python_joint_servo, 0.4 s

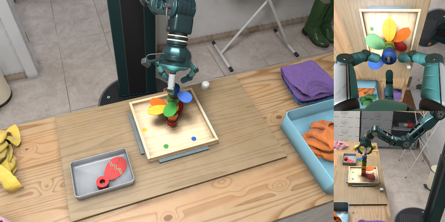R joints -11 35 82 -21 -81 -150, 614 69 237, 1 0 -100, -93 37 -1, 44, tips 0 -30 136, 26 15 136, -26 15 136. Torso joints 827. Camera 1278 -95 966, -61 13 -78, 18 98 3
arm.servo_j([-0.200, 0.609, 1.426, -0.364, -1.417, -2.623])
arm.gripper.move(0.044)
arm.move_thumb(0.000, -0.030, 0.136)
arm.move_index(0.026, 0.015, 0.136)
arm.move_middle(-0.026, 0.015, 0.136)
torso.move(0.827)

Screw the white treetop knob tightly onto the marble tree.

arm.servo_j([-0.298, 0.574, 1.495, -0.332, -1.441, -2.673])
